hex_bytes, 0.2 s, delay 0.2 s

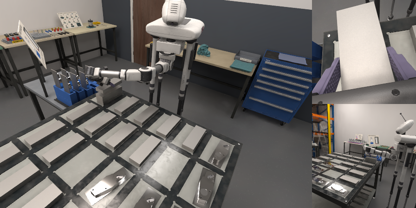R -325 681 1195, 35 71 61, 87 0 -50, 75. Base. Camera 820, 4 58 81, 100 -6 0

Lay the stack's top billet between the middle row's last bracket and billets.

74898177A93C7E76C668F800800800
